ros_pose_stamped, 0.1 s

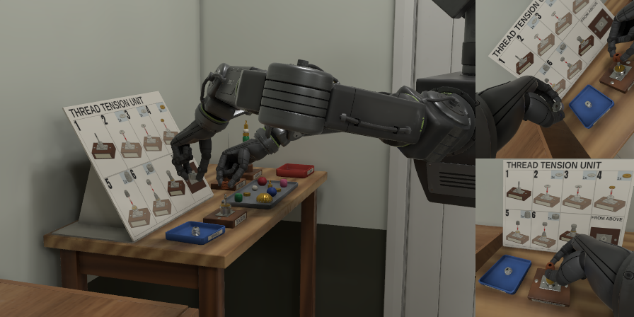R 544 130 89, -2 63 -78, 100 4 0, 4, tips 13 27 104, 13 51 105, 6 37 54, -8 33 50, -18 33 45. L 508 297 138, 0 0 -100, -100 2 0, 14, tips 13 -27 104, 20 -54 105, 5 -53 104, -8 -36 47, -18 -35 43. Base. Camera -281 1354 409, 54 -83 -18, -84 -54 0
right_pose: {position: {x: 0.5445, y: 0.1298, z: 0.0888}, orientation: {x: -0.654, y: -0.679, z: -0.232, w: 0.240}}
right_gripper: {position: 0.0044}
right_thumb: {thumb_x: 0.0130, thumb_y: 0.0272, thumb_z: 0.1041}
right_index: {index_x: 0.0131, index_y: 0.0513, index_z: 0.1049}
right_middle: {middle_x: 0.0056, middle_y: 0.0370, middle_z: 0.0543}
right_ring: {ring_x: -0.0081, ring_y: 0.0331, ring_z: 0.0500}
right_little: {little_x: -0.0177, little_y: 0.0329, little_z: 0.0449}
left_pose: {position: {x: 0.5077, y: 0.2972, z: 0.1384}, orientation: {x: 0.701, y: -0.713, z: 0.000, w: 0.001}}
left_gripper: {position: 0.0135}
left_thumb: {thumb_x: 0.0129, thumb_y: -0.0273, thumb_z: 0.1039}
left_index: {index_x: 0.0198, index_y: -0.0540, index_z: 0.1053}
left_middle: {middle_x: 0.0054, middle_y: -0.0528, middle_z: 0.1040}
left_ring: {ring_x: -0.0084, ring_y: -0.0358, ring_z: 0.0473}
left_little: {little_x: -0.0181, little_y: -0.0348, little_z: 0.0429}
base: {forward: 0.0000, left: 0.0000, turn_left: 0.000}

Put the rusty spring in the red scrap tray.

right_pose: {position: {x: 0.5445, y: 0.1298, z: 0.0901}, orientation: {x: -0.654, y: -0.680, z: -0.231, w: 0.240}}
right_gripper: {position: 0.0000}
right_thumb: {thumb_x: 0.0138, thumb_y: 0.0369, thumb_z: 0.1012}
right_index: {index_x: 0.0148, index_y: 0.0413, index_z: 0.1015}
right_middle: {middle_x: 0.0056, middle_y: 0.0374, middle_z: 0.0533}
right_ring: {ring_x: -0.0082, ring_y: 0.0337, ring_z: 0.0489}
right_little: {little_x: -0.0177, little_y: 0.0339, little_z: 0.0440}
left_pose: {position: {x: 0.5078, y: 0.2971, z: 0.1385}, orientation: {x: 0.701, y: -0.713, z: 0.000, w: 0.001}}
left_gripper: {position: 0.0000}
left_thumb: {thumb_x: 0.0147, thumb_y: -0.0429, thumb_z: 0.0986}
left_index: {index_x: 0.0182, index_y: -0.0447, index_z: 0.1020}
left_middle: {middle_x: 0.0051, middle_y: -0.0468, middle_z: 0.1019}
left_ring: {ring_x: -0.0086, ring_y: -0.0352, ring_z: 0.0469}
left_little: {little_x: -0.0178, little_y: -0.0348, little_z: 0.0429}
